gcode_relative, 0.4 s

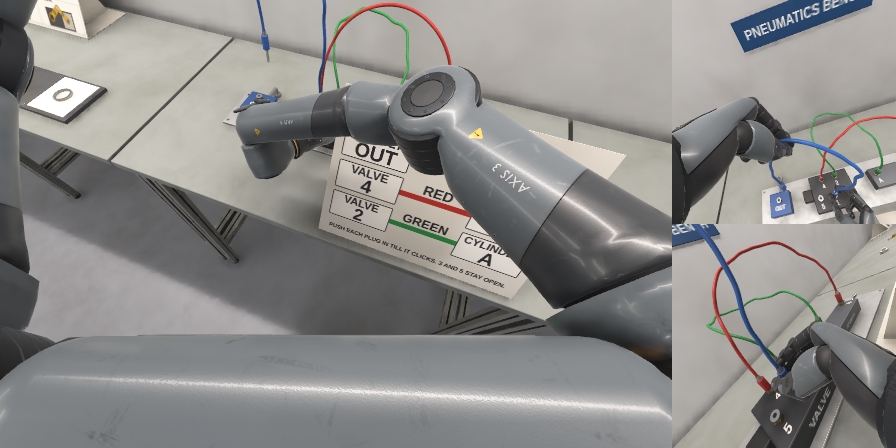R 675 34 99, 95 -1 -33, 1 -100 5, 15, tips 17 28 124, 25 59 125, 6 60 125, -13 40 67. L 732 100 409, -6 -33 -94, -97 24 -3, 0, tips 16 -43 124, 24 -51 125, 6 -46 124, -14 -43 57. Base. Head 0 62. Camera 115 0 558, 47 0 -88, 0 -100 0

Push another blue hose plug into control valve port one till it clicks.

T1 G91 G1 X0.1 Y1.3 Z-19.2 A0.0 B0.0 C0.0 S0.0
T1 M100 (thumb) 1.8 19.2 -5.9
T1 M100 (index) -1.3 -7.7 -3.2
T1 M100 (middle) 0.0 -9.0 -3.0
T1 M100 (ring) 0.0 -0.7 -3.0
